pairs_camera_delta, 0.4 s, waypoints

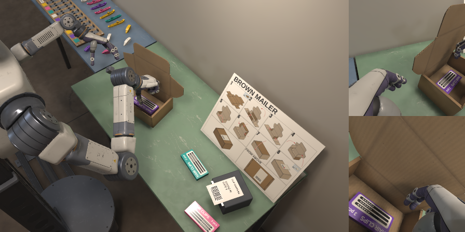R -114 -88 1336, 9 64 76, 62 -63 46, 69, tips 15 5 124, 23 88 125, 6 88 125, -10 41 66, -21 39 60. L -318 -257 1432, 22 94 25, -89 30 -34, 96, tips 15 12 123, 21 -106 124, 4 -106 125, -12 -106 122, -28 -105 102. Base. Camera 1927, 0 -59 -81

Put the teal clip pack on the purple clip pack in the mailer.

R: position x=+102 y=+101 z=-83 rotation rx=+4.1 ry=-0.9 rz=+6.9 grip=+1 middle middle_x=+0 middle_y=+1 middle_z=+0 little little_x=+0 little_y=+0 little_z=+0 | L: position x=+1 y=+1 z=+0 rotation rx=+0.1 ry=+0.0 rz=+0.0 thumb thumb_x=+0 thumb_y=+0 thumb_z=+0 index index_x=+0 index_y=+1 index_z=+0 middle middle_x=+0 middle_y=+0 middle_z=+0 ring ring_x=+0 ring_y=-1 ring_z=+0 little little_x=+0 little_y=+0 little_z=+0 | base forward=+0 left=+0 turn_left=+0.0
